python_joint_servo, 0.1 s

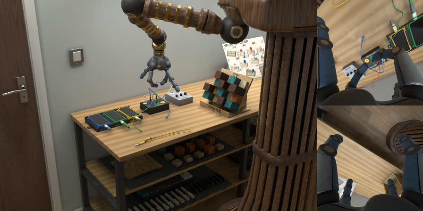R joints 100 82 -89 134 85 -96 -57, 411 -496 283, 0 0 -100, 0 100 0, 195, tips 0 -110 179, 109 0 179, 0 109 179, -109 0 179. L joints 68 106 -118 119 91 -58 -20, 550 406 192, 1 0 -100, -39 92 0, 25, tips 0 22 163, 143 0 160, 0 -22 163, -146 0 157. Torso joints 411. Base. Camera -1331 1165 938, 85 -34 -39, -38 -93 -1
right.servo_j([1.753, 1.435, -1.559, 2.332, 1.479, -1.672, -0.997])
right.gripper.move(0.195)
right.move_thumb(0.000, -0.110, 0.179)
right.move_index(0.109, 0.000, 0.179)
right.move_middle(0.000, 0.109, 0.179)
right.move_ring(-0.109, 0.000, 0.179)
left.servo_j([1.194, 1.852, -2.063, 2.085, 1.584, -1.006, -0.354])
left.gripper.move(0.025)
left.move_thumb(0.000, 0.022, 0.163)
left.move_index(0.143, 0.000, 0.160)
left.move_middle(0.000, -0.022, 0.163)
left.move_ring(-0.146, 0.000, 0.157)
torso.move(0.411)
base.move(0.000, 0.000, 0.000)

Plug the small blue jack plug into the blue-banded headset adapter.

right.servo_j([1.753, 1.434, -1.562, 2.332, 1.476, -1.671, -0.997])
left.servo_j([1.192, 1.853, -2.079, 2.099, 1.573, -0.991, -0.182])
left.move_index(0.147, 0.000, 0.156)
left.move_middle(0.001, -0.022, 0.163)
torso.move(0.413)
